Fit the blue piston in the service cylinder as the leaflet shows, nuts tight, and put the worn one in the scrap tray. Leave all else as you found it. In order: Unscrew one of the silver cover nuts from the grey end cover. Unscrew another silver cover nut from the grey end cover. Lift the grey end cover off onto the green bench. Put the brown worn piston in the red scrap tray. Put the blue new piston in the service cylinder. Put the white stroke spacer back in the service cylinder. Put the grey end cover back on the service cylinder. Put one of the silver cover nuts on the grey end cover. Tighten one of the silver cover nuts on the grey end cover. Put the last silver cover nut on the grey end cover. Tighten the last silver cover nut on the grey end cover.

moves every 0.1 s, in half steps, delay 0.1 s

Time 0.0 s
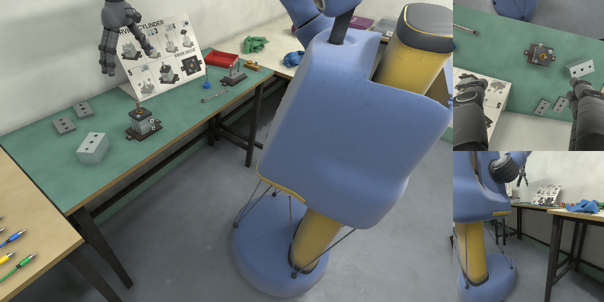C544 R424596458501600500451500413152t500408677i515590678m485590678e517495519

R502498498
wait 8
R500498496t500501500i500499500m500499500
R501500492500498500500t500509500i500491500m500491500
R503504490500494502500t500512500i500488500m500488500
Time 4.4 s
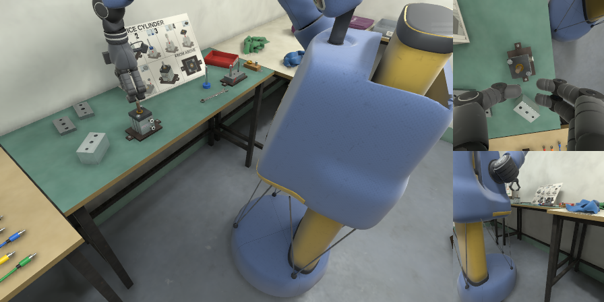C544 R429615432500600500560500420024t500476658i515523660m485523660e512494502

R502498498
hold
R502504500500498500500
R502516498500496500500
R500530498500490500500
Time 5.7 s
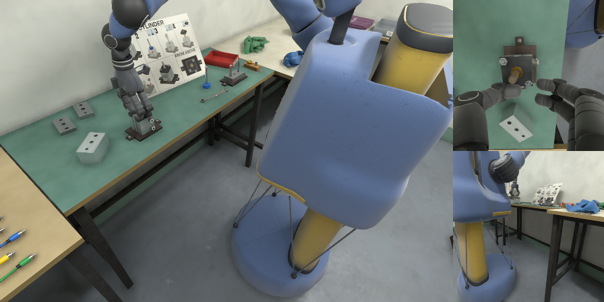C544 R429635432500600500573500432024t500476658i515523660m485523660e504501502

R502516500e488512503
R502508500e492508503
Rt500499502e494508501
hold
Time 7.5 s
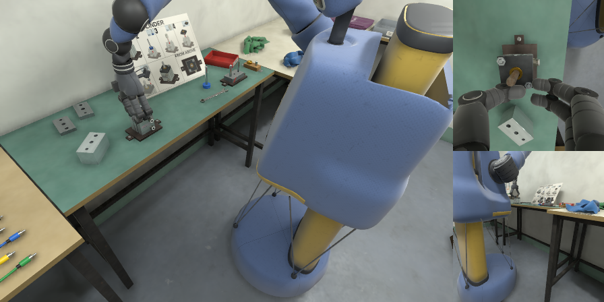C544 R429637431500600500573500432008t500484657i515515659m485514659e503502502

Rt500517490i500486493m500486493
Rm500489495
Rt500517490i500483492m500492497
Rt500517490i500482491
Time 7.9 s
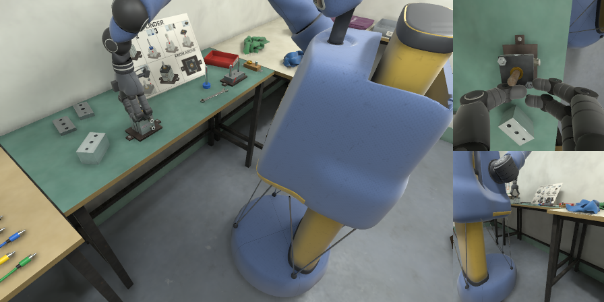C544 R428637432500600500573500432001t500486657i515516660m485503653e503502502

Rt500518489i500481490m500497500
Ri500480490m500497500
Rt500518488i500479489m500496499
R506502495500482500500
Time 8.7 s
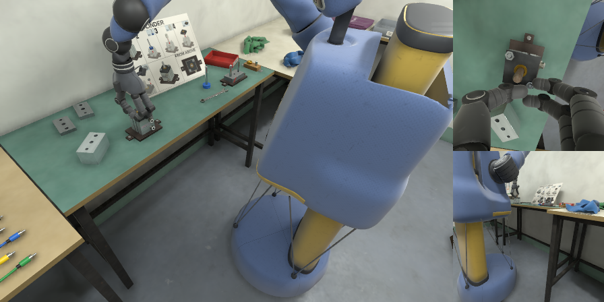C544 R429636431500600500591500458000t500487658i515515661m485500654e505499499

R510502497500422500500e517480472
R510502499500422500500
R510502501500420500500
R508502501500420500500e507492489
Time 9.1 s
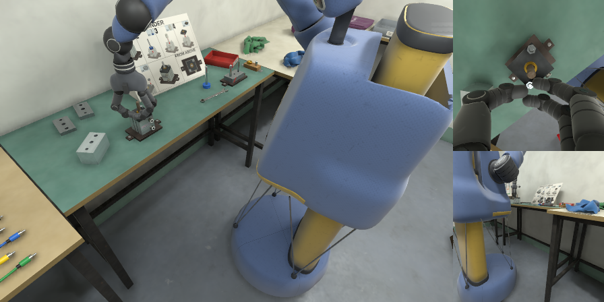C544 R430636431500600500599500517000t500488659i515515662m485500655e510494492

R508502503500422500500e502498498
R506502503500438500500t500510494i500488494m500498499e503496494
R504502504500466500500t500499500i500499500m500499500
R502500502500510500500t500498500i500501500m500501500
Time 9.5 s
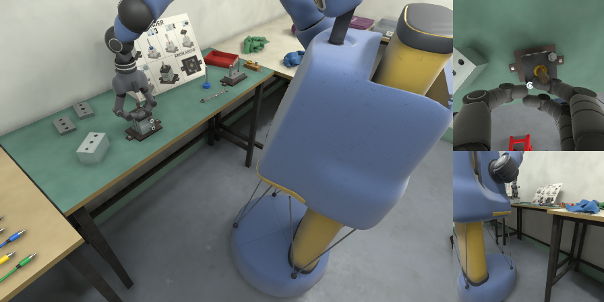C544 R431636431500600500575500567000t500488659i515515662m485501655e512491489

R500500498500560500500t500497500i500503500m500503500
R498500496500590500500t500496500i500505500m500505500
R496498496500598500500t500495500i500505500m500511502e472532537
R496498496500596500500i500501499m500511503
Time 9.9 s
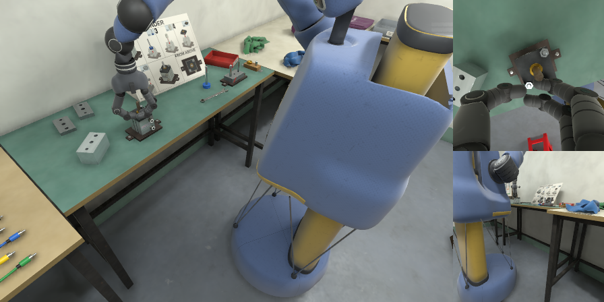C544 R431636431500600500593500536003t500485659i515518662m485503655e509495495

R498498496500598500500i500498499m500510504e473534531
R498500498500598500500t500500499m500506503
R496500500500598500500i500498499m500504502
R496500502500600500500t500507499i500494499m500497501e473536529
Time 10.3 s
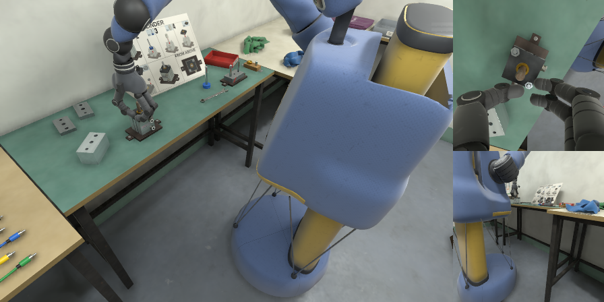C544 R429636431500600500593500463013t500481659i515518661m485514659e504502503

R496500502500598500500t500506500m500496501
R498500500500576500500i500495500
R500500500500534498500t500499500i500499500m500495500
Rm500495500
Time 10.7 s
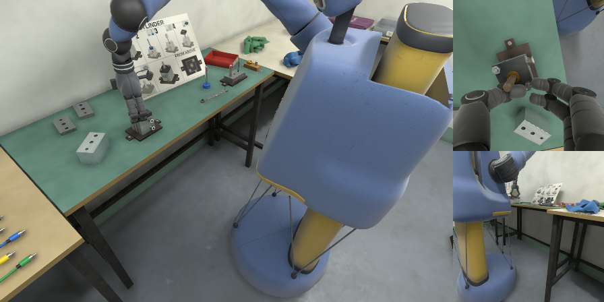C544 R428637432500600499547500412005t500485659i515514660m485512660e499509509

R502500498502500500500t500503498i500497498m500498499
hold
R502498498500478500500i500496499m500500499e505492489
R504498496500438500500t500504498m500499499
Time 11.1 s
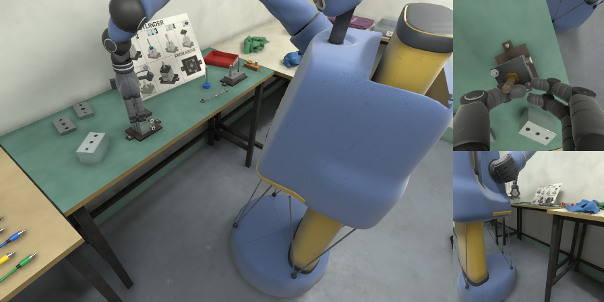C544 R428637432500600500544500410003t500485658i515513660m485509659e498510509

R507498493500410502500t500504498i500495498
R508498495500404500500t500505497i500494497m500498499e521468470
R508498495502404500500t500506497e522466463
R508498497502402502500i500493497m500498499e523468467
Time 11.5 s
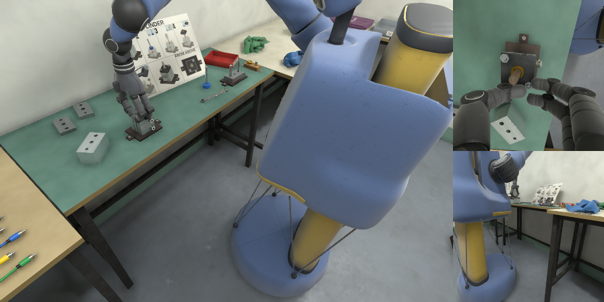C544 R429637431500600500587500450003t500485659i515513661m485508659e503503503

R508498499500404500500t500507496e521470470
R508498499500402500500i500492496m500498499e523472467
R508498501500402500500t500508496e523472467
R506498503500402500500i500491495m500498499e522474465
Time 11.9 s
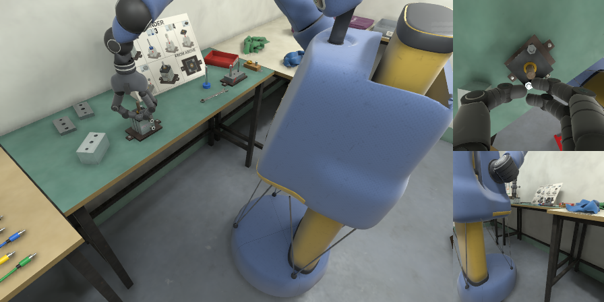C544 R430637431500600500597500522002t500486659i515514661m485506658e508496496

R506498501500424500500t500504498i500495498m500499500
R504498502500462502500t500499500i500499500m500501500
R502498500500510502500t500498500i500501500m500503501
R498496498500560500500t500497500i500503500m500504501
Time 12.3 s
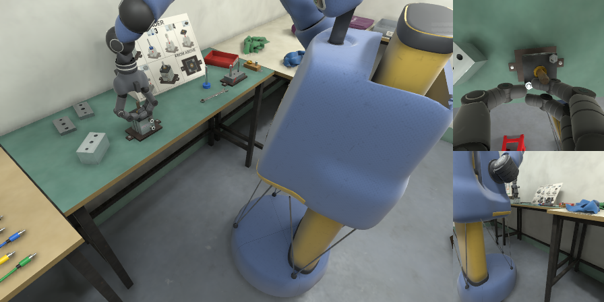C544 R431637432500600500572500570001t500486659i515514661m485505657e512491490

R496498496500590500500t500496500i500505500m500505501e473530533
R496498496500598500500i500503500m500508501
R496498496500598500500m500508501e471534533
R496498496500598500500i500500499m500506501
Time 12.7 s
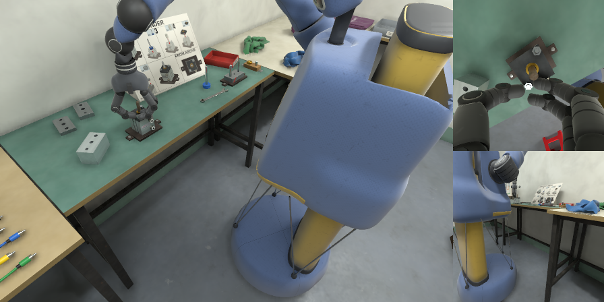C544 R430636431500600500598500518010t500482659i515517661m485510658e508497497

R496498498500598500500e473536531
R496500500500596500500m500502501
R496500500500598500500t500506500i500495500m500496501e475536529
R496500502500600500500
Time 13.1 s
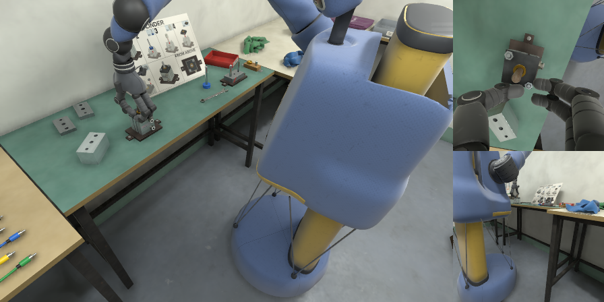C544 R429636431500600500584500446013t500481659i515517660m485516659e502504505

R498500502500576500500i500495500m500495500
R500500500500536500500t500500499i500499500m500495500
Rm500495500
Rt500500499m500500499
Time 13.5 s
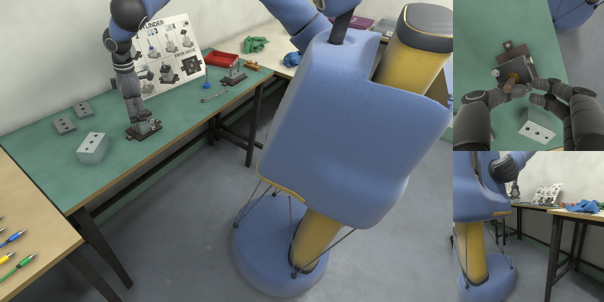C544 R428636432500600500544500410005t500485660i515514661m485511660e499510510

R502500498t500505497i500495497m500498498
Rt500508496i500494496m500497497
Rt500506497i500495497m500498499
Rt500507496i500493497m500498499
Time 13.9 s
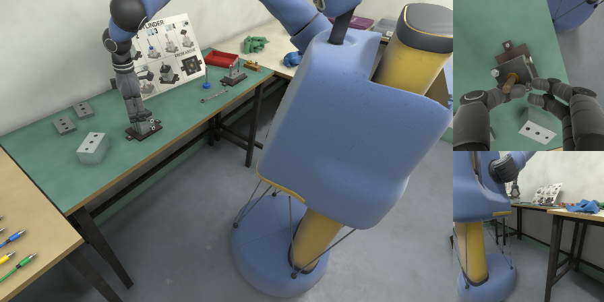C544 R428637432500600500544500410004t500485659i515514661m485508659e499510510

R504500498t500508496i500492496m500498499
Rt500509495i500491496m500497499e500500496
Rt500510494i500490495m500497498
Rt500511493i500489494m500497498
R504500498500494500500i500488494m500497498
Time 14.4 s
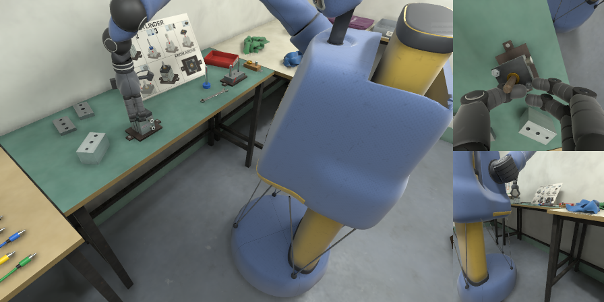C544 R428637432500600500544500410002t500486659i515515661m485505657e499509509

R506500495500458500500t500512493i500487494m500497499
R507500493500420500500e513474474
R509500493502406500500e519468468
R510500495502402500500e519470468
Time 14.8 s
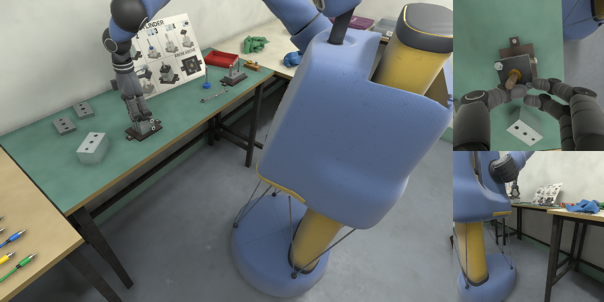C544 R429637432500600500569500428000t500486659i515515661m485502655e501506506

R510500497500402500500e521470470
R510500497500400500500e523470469
R510500499500400500500e521472468
R510500501500400500500e523472467
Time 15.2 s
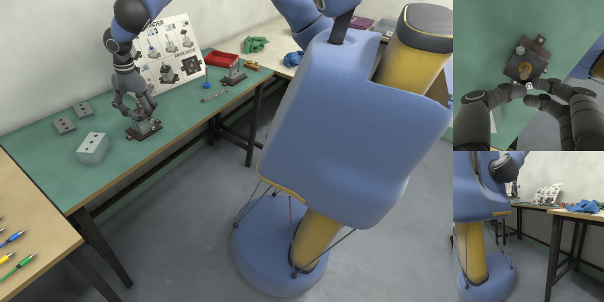C544 R430636431500600500600500494000t500486659i515515661m485501655e506499499

R510500503500402502500e523472467
R508500503500410502500t500509494i500490495
R506500503502440500500t500503498i500497498
R504498502500482500500t500499500i500501500m500501500
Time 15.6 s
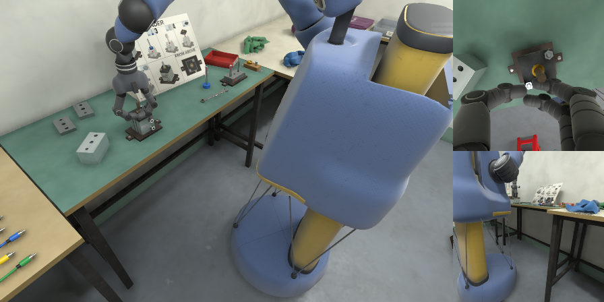C544 R431637431500600500578500562000t500486659i515515661m485501655e511492491

R502498500500534500500t500498500i500503500m500502500
R498498498500578500500t500496500i500504500m500504500e479524530
R496498496500596500500t500495500i500505500m500505500
R495498494500598500500i500502500m500511503
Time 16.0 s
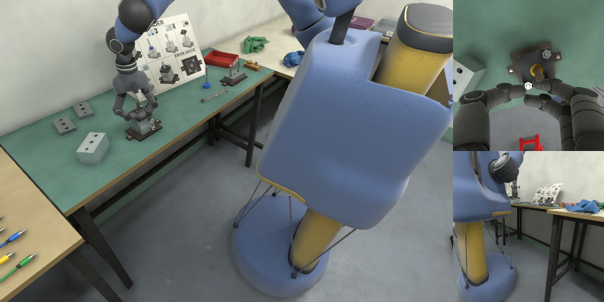C544 R431637432500600500589500545004t500484659i515517661m485503655e510494494

R496498496500600500500t500499500i500499500m500511504e474534535
R496498498500598500500
R496498500500598500500i500498499m500505502e473534529
R496498500500598500500t500506499i500495499m500497501
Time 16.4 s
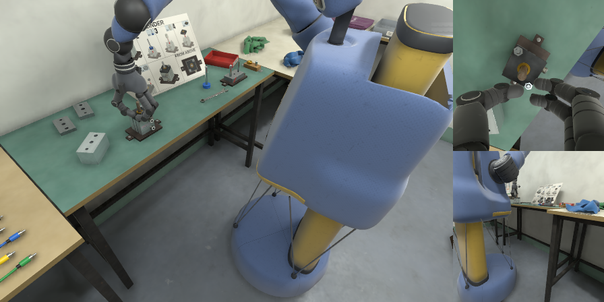C544 R430636431500600500596500471013t500481659i515518661m485514659e504501502

R496500502500598500500t500507499i500494499e475538529
R498502502500590500500t500506500m500496501
R500500500500556500500t500499500i500495500m500496500
R502500498500520500500i500500499m500495501
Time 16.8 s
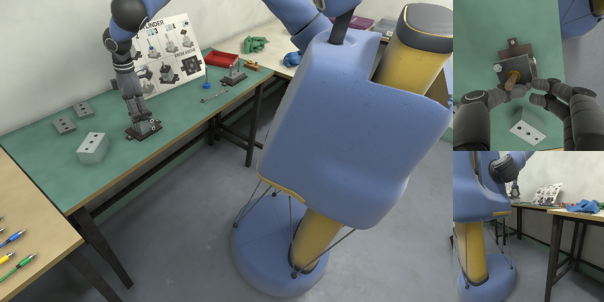C544 R428636432500600500551500414005t500485659i515514660m485512660e499509509

Rt500500499i500499499m500500499
Rt500506497i500497498m500498498
R502498498502492500500t500508496i500495497m500497497
R504498496502458500500t500506497i500495498m500498499e506484481
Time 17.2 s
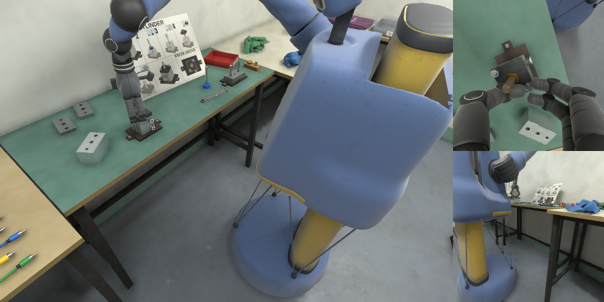C544 R429637432500600500544500410004t500484659i515513660m485509659e499510510

R505498493500420500500t500506496i500494497m500498499
R507498493500406500500t500507496i500493497m500498499e519468470
R508498495500402500500t500508495i500492496e522468465
R508498495500402500500t500510495i500491496m500497499e521470468
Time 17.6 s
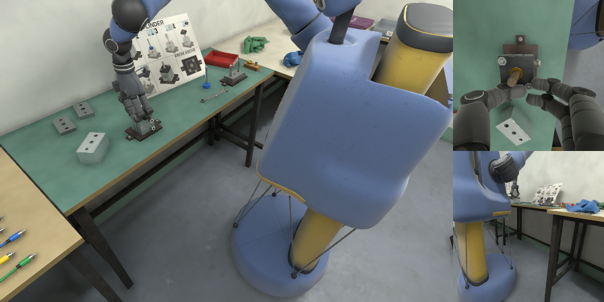C544 R429637432500600500581500442002t500485658i515513660m485507658e502504505

R508498497500404500500t500511494i500490495m500497498e521472470
R508498497500404502500t500512493i500489494m500497498e521472468
R510498499502402502500e522472465
R510498501502404500500t500512493i500487494m500497500e522474465
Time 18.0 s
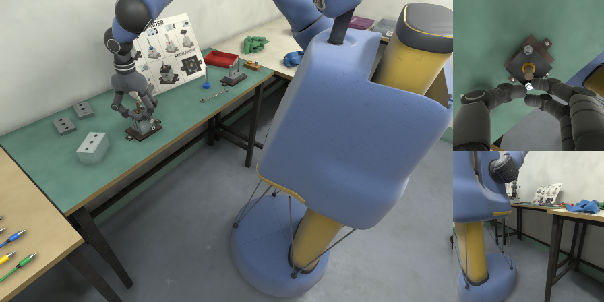C544 R430637431500600500599500514000t500486659i515514661m485503656e507497497

R508498501500410500500t500509495i500490495m500498500e521476468
R506498501500442500500t500503498i500497498m500501500
R506498499500482500500t500499500i500500499
R502498498500536500500t500498500i500502500m500503500
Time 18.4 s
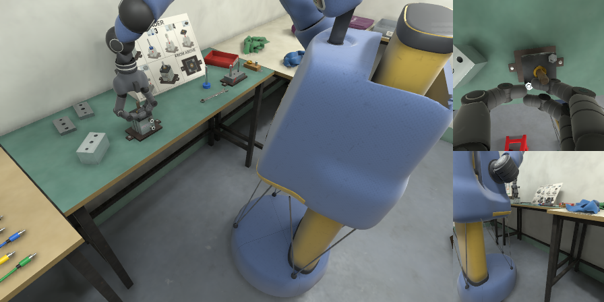C544 R431637432500600500573500569000t500486659i515514661m485501656e512491490

R498496496500580500500t500497500i500504500m500504500
R496498498500596500500t500496500i500505501m500505501e474530537
R496498496500598500500t500496500i500503500m500506501
R496498496500600500500t500498500i500501500m500508503
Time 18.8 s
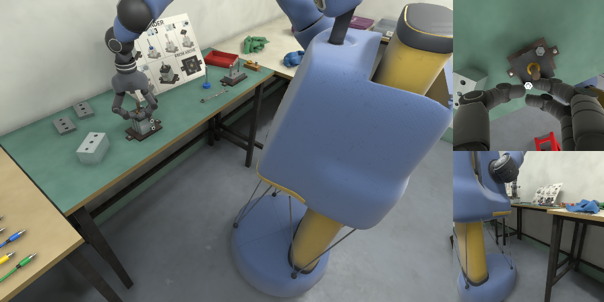C544 R431636431500600500596500528006t500483659i515517661m485506656e508496496

R496498498500600500500m500508503e473536533
R496500500500598500500m500507503
R496498500500598500500t500506499i500495499m500498502e475534527
R496500502500600500500t500507499i500494499m500497501
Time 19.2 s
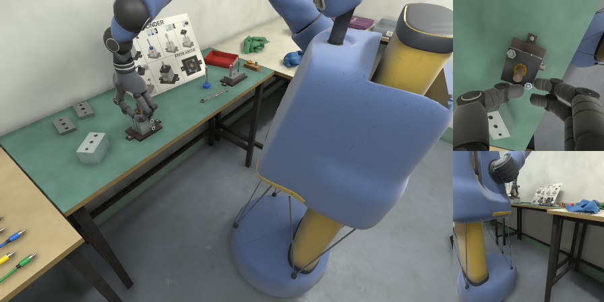C544 R430636431500600500589500454013t500481659i515518661m485514659e503503504

R496502502500590500500t500506500m500496501
R500500500500556500500t500499500i500495500m500495500
R502500498502518500500i500499500m500495500
R502500496t500502498i500498498m500499499
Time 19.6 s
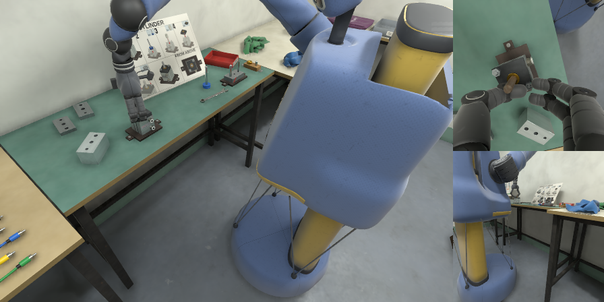C544 R429636432500600499545500411005t500485659i515514661m485511660e499510510

Rt500508496i500495497m500497497
Rt500510495i500494496m500497496
Ri500493496m500496497
R502498496500478500500t500511494i500490495m500496498e505492491
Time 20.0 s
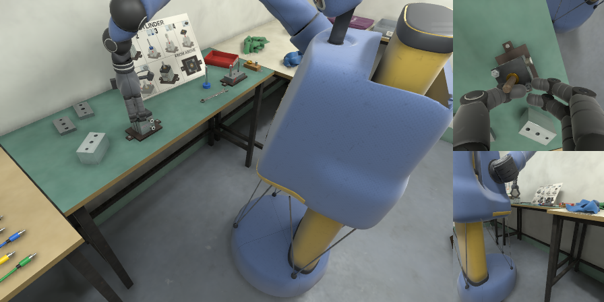C544 R429636432500600500544500410003t500485659i515514660m485507658e499510510

R503498494500438500500t500511493
R505498491500410500500t500512493i500488494m500496499e517470472
R507498491500400500500e520466466
R507498491500400500500i500487494e520468466
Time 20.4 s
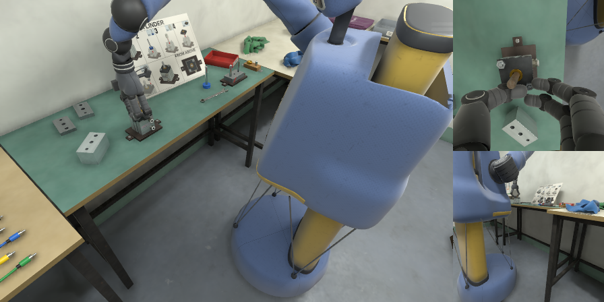C544 R429637432500600500575500434000t500486658i515514661m485503656e501505506

R509498493500402500500e521470468
R510498495500402502500
R510498497500402502500
R512498497502400500500
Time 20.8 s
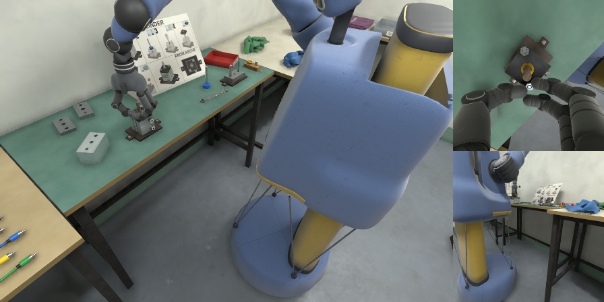C544 R430636432500600500600500503000t500486659i515514661m485501656e506498499

R510498499502400500500e524472457
R510498499500422500500t500506497i500494497e521476468
R508498499500460500500t500499500i500499500
R506498499500508500500i500501500m500502500
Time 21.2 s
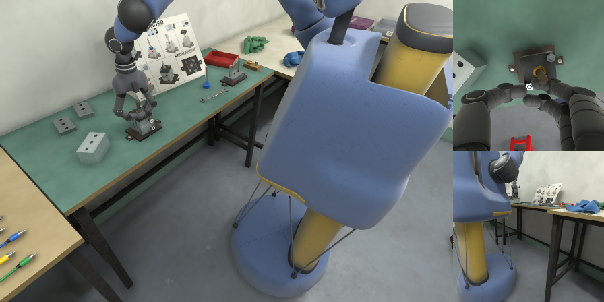C544 R431636432500600500575500566000t500486659i515514661m485501656e511492491

R502498498500558500500t500497499i500503499m500503500
R498498496500588500500t500497499i500505499m500505500
R496498496500596500500t500495500m500511502e474532535
R496498496500600500500t500498500i500501500m500511503
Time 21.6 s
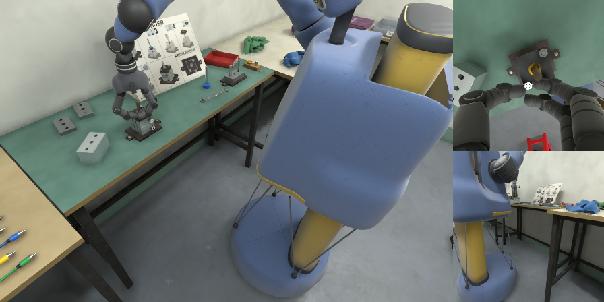C544 R431636431500600500593500537004t500483659i515516661m485504655e509495495

R496498498500600500500m500510504e473534533
R496498498500598500500
R496498498500598500500
R496500502500600500500t500507500i500494500m500496501e475538529
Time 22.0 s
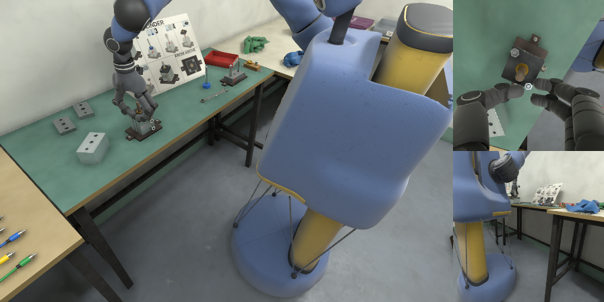C544 R430636431500600500593500462013t500481659i515518661m485515659e504502503

R496502502500598500500
R498500500500576500500i500494499
R500500500500534500500t500500499i500494499m500495500
Ri500499499m500495500
